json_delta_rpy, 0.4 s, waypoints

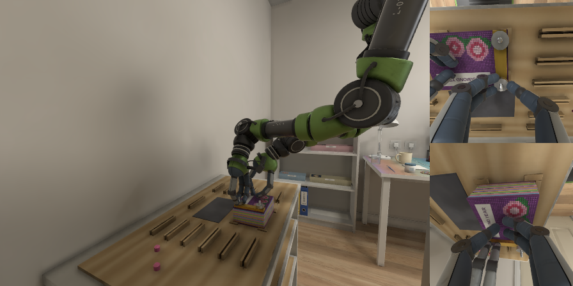R 450 45 87, 19 39 -90, -98 4 -19, 4, tips 0 -11 145, 12 10 147, -12 10 146. L 482 133 90, 0 -1 -100, 12 99 -1, 13, tips 0 17 144, 12 -12 146, -12 -14 146. Base. Camera 242 731 357, 48 -87 -11, -88 -48 -3

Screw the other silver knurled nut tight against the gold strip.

{"right": {"position": {"x": -2.6, "y": -1.3, "z": -7.8}, "rotation": {"roll": -0.7, "pitch": 0.5, "yaw": -0.5}, "grip": 0.09, "thumb": {"thumb_x": 0.0, "thumb_y": -0.6, "thumb_z": 0.5}, "index": {"index_x": 0.0, "index_y": 15.7, "index_z": 5.1}, "middle": {"middle_x": 0.0, "middle_y": 0.4, "middle_z": 0.1}}, "left": {"position": {"x": -1.2, "y": 0.2, "z": -1.3}, "rotation": {"roll": 0.1, "pitch": 0.1, "yaw": 6.2}, "grip": 0.14, "thumb": {"thumb_x": 0.0, "thumb_y": 1.8, "thumb_z": 0.0}, "index": {"index_x": 0.0, "index_y": 0.5, "index_z": -0.8}, "middle": {"middle_x": 0.0, "middle_y": -3.2, "middle_z": 0.1}}, "base": {"forward": 0.0, "left": -0.4, "turn_left": -0.1}}
